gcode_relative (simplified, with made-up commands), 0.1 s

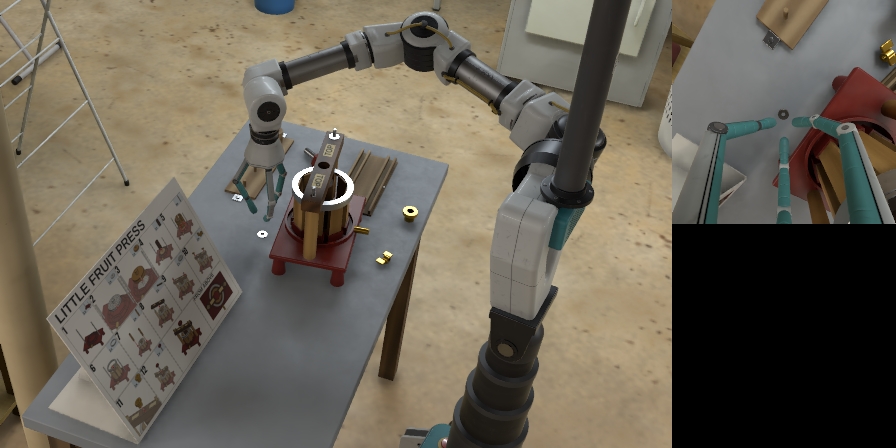R 625 -41 76, 0 0 -100, -94 -33 0, 28, tips 0 -20 199, 18 10 199, -18 11 200. Base. Camera -194 1241 1378, 33 -67 -66, -87 -50 7

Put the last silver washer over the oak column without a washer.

G91 G1 X0.1 Y0.3 Z-6.3 A0.2 B-0.1 C0.2 S28.3
